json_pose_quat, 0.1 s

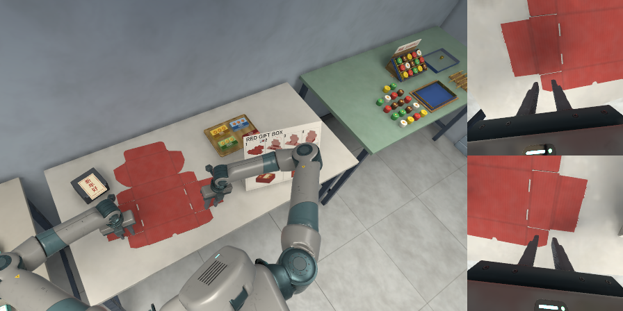R 533 -196 70, 0 12 -99, 0 -99 -12, 35. L 533 184 69, -1 -12 -99, 0 -99 12, 34. Base. Camera -24 122 1438, 47 -32 -83, -40 -91 12
{"right": {"position": [0.533, -0.196, 0.070], "rotation": [0.060, -0.998, 0.002, 0.001], "gripper": 0.035}, "left": {"position": [0.533, 0.184, 0.069], "rotation": [0.062, 0.998, -0.001, -0.005], "gripper": 0.034}, "base": [0.000, 0.000, 0.000]}

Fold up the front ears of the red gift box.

{"right": {"position": [0.532, -0.196, 0.020], "rotation": [0.060, -0.998, 0.002, -0.002]}, "left": {"position": [0.532, 0.185, 0.020], "rotation": [0.062, 0.998, -0.002, -0.002]}}
